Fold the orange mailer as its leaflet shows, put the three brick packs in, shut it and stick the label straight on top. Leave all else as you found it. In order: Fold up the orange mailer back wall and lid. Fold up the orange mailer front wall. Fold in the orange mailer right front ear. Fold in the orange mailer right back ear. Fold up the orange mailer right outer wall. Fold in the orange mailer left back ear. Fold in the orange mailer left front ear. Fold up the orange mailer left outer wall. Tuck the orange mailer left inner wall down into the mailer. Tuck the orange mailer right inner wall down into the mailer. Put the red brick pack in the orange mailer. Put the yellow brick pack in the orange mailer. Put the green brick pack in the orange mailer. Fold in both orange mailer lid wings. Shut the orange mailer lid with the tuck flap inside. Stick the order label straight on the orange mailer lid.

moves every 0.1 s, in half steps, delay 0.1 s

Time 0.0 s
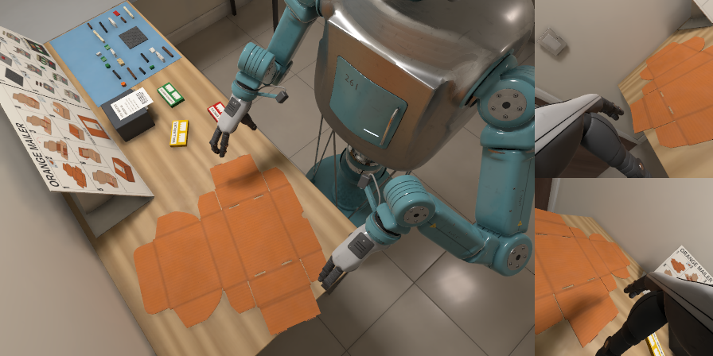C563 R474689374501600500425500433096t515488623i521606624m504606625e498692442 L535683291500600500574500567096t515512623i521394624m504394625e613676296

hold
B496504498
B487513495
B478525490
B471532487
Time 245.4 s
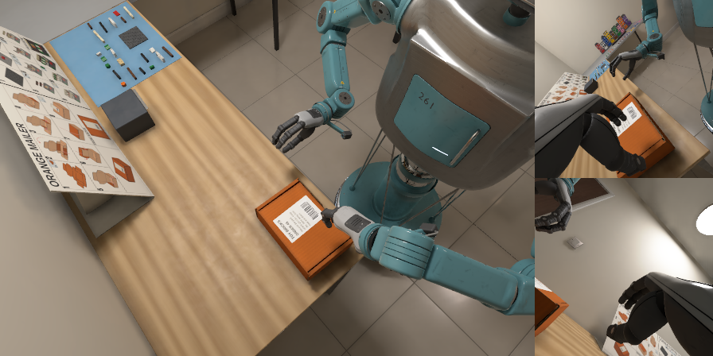C563 R504693371429542444465409477041t515519625i521575625m504575625e546679475 L540681303500600499564499423068t515495624i521412625m504412625e619657271

L529494461
L508498490
hold
hold
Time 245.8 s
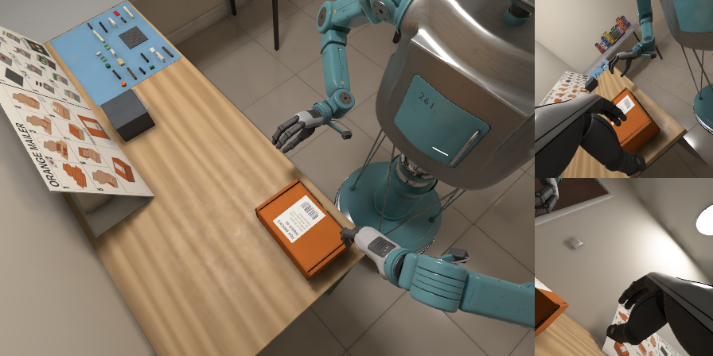C563 R504693371429542444465409477041t515519625i521575625m504575625e546679475 L547680294500600499563499423068t515495624i521412625m504412625e626655267

hold
hold
hold
hold
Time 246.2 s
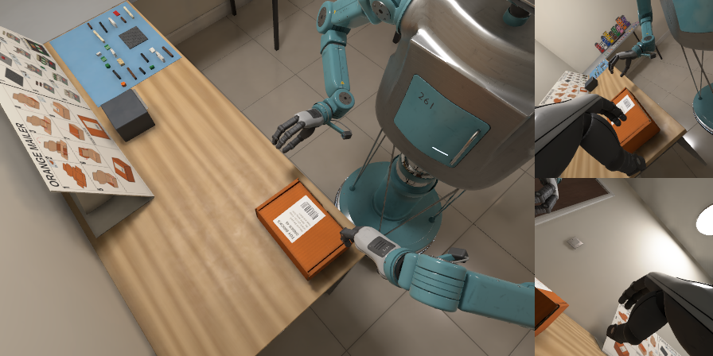C563 R504693371429542444465409477041t515519625i521575625m504575625e546679475 L547680294501600499563499423068t515495624i521412625m504412625e626655267

hold
hold
hold
hold
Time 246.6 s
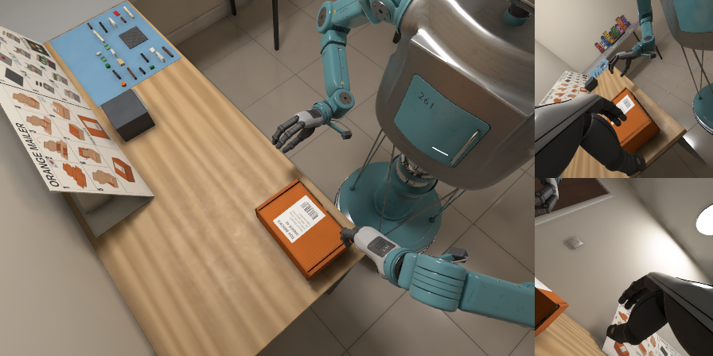C563 R504693371429542444465409477041t515519625i521575625m504575625e546679475 L547680294501600499564499423068t515495624i521412625m504412625e626655267

done
